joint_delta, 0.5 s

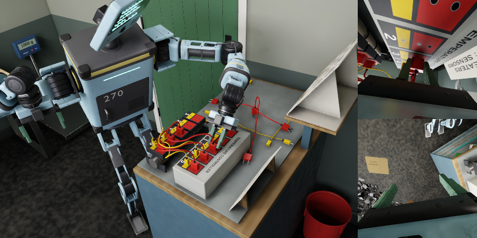R joints 137 77 -79 124 -63 115 -126, 321 -367 311, 0 0 -100, 0 100 0, 110. L joints 105 51 -89 95 108 -51 -35, 567 171 122, 22 -62 -75, 94 33 0, 31. Torso joints 448. Base. Camera 1303 -341 936, -71 36 -60, 52 85 -11

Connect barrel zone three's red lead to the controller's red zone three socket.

R499500499500499499500500 L501501501501501498500511 B500500500
